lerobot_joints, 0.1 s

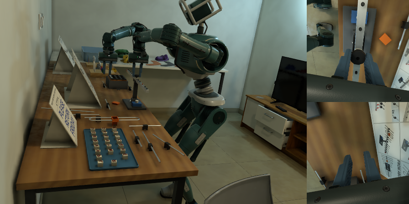R joints 105 29 -112 80 105 -79 -42, 538 -159 155, 0 -1 -100, 100 -1 0, 23. L joints 109 19 -103 104 106 -79 163, 396 18 186, 0 -1 -100, 99 -15 0, 26. Torso joints 353. Base. Camera 798 1496 509, -32 -90 -30, -95 30 11
{"right_j1.pos": 105.3, "right_j2.pos": 28.6, "right_j3.pos": -111.5, "right_j4.pos": 79.9, "right_j5.pos": 105.4, "right_j6.pos": -79.2, "right_j7.pos": -41.9, "right_grip.pos": 21, "left_j1.pos": 108.9, "left_j2.pos": 19.1, "left_j3.pos": -102.5, "left_j4.pos": 104.1, "left_j5.pos": 106.3, "left_j6.pos": -79.3, "left_j7.pos": 162.8, "left_grip.pos": 23, "t1.pos": 352.5, "forward.pos": 0.0, "left.pos": 0.0, "turn_left.pos": 0.0}

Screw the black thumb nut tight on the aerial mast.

{"right_j1.pos": 105.3, "right_j2.pos": 28.6, "right_j3.pos": -111.5, "right_j4.pos": 79.9, "right_j5.pos": 105.4, "right_j6.pos": -79.3, "right_j7.pos": -41.9, "right_grip.pos": 21, "left_j1.pos": 108.3, "left_j2.pos": 19.2, "left_j3.pos": -101.8, "left_j4.pos": 104.1, "left_j5.pos": 105.9, "left_j6.pos": -79.9, "left_j7.pos": 156.4, "left_grip.pos": 0, "t1.pos": 352.5, "forward.pos": 0.0, "left.pos": 0.1, "turn_left.pos": 0.0}
